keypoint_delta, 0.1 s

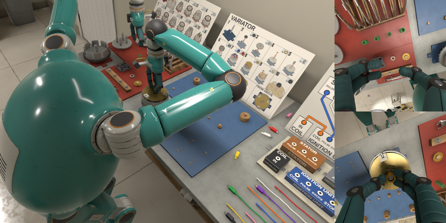R -21 656 785, -1 100 0, -37 0 93, 13, tips 0 -17 145, 12 14 146, -12 13 146. L -103 615 1033, 0 100 0, 32 0 -95, 32, tips 0 25 130, 12 -24 131, -12 -24 131. Base. Camera 1644, 3 71 70, 100 -4 0

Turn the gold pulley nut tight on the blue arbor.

R500500501486500511513500489t500506499i500497499m500498500 L500500500501500496498500504t500500500i500500500m500501500 B500500500
